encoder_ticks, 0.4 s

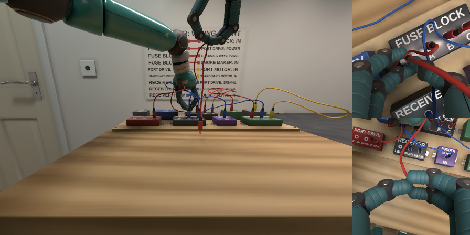R joints 141 66 -83 111 100 -79 151, 507 -77 236, 41 14 -90, 28 -96 -2, 0, tips 0 -7 129, 12 3 130, -12 3 131. L joints 120 29 -83 57 -88 65 -63, 682 -55 59, 33 -23 -92, -49 -87 5, 0, tips 0 5 144, 12 -13 146, -12 2 144. Torso joints 396. Base. Head 0 13. Camera 190 0 125, 98 0 -22, 0 -100 0
3647,2796,1108,3308,3184,1144,3770,0,0,-7,129,12,3,130,-12,3,131,3409,2374,1100,2692,1046,2783,1326,0,0,5,144,12,-13,146,-12,2,144,396,0,0,2048,2048,2191

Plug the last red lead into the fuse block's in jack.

3647,2795,1108,3305,3185,1144,3768,0,0,-3,126,12,0,128,-12,-1,129,3401,2362,1100,2667,1050,2784,1309,0,0,-17,131,12,8,137,-12,15,136,396,0,0,2048,2048,2191
